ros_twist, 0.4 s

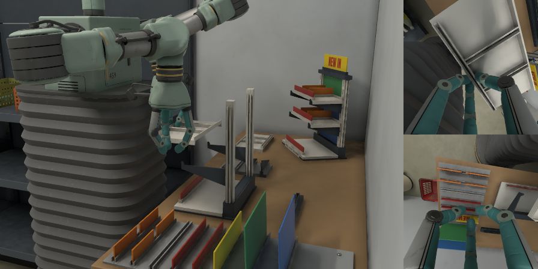R 392 -266 993, -2 0 -100, 36 93 -1, 22, tips 0 -19 147, 17 10 147, -16 10 147. L 277 -7 978, 17 0 -98, 98 0 17, 5, tips 0 17 146, 5 -6 146, -6 -6 146. Base. Camera 784 -1091 1260, -34 90 -25, 93 36 0

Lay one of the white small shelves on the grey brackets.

right_twist: {linear: {x: 0.000, y: 0.000, z: 0.000}, angular: {x: 0.00, y: 0.00, z: 0.00}}
right_gripper: {position: 0.022}
right_thumb: {thumb_x: 0.000, thumb_y: 0.000, thumb_z: 0.000}
right_index: {index_x: 0.000, index_y: 0.000, index_z: 0.000}
right_middle: {middle_x: 0.000, middle_y: 0.000, middle_z: 0.000}
left_twist: {linear: {x: 0.098, y: 0.003, z: -0.063}, angular: {x: 0.00, y: 0.00, z: 0.00}}
left_gripper: {position: 0.021}
left_thumb: {thumb_x: 0.000, thumb_y: 0.000, thumb_z: 0.000}
left_index: {index_x: 0.000, index_y: 0.000, index_z: 0.000}
left_middle: {middle_x: 0.000, middle_y: 0.000, middle_z: 0.000}
cmd_vel: {linear: {x: 0.000, y: 0.000}, angular: {z: 0.000}}
